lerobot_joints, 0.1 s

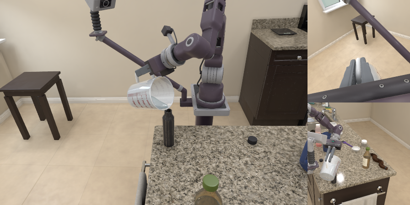R joints 13 7 -3 129 -55 81 -42, 247 -280 1192, -50 -70 -50, -81 58 0, 12. Camera 974 -159 1503, -85 -10 -52, -8 100 -6
{"j1.pos": 12.7, "j2.pos": 6.8, "j3.pos": -3.1, "j4.pos": 129.1, "j5.pos": -55.0, "j6.pos": 80.7, "j7.pos": -41.8, "grip.pos": 11}

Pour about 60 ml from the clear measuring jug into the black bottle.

{"j1.pos": 15.6, "j2.pos": 4.7, "j3.pos": -4.8, "j4.pos": 128.1, "j5.pos": -53.3, "j6.pos": 75.6, "j7.pos": -47.0, "grip.pos": 0}
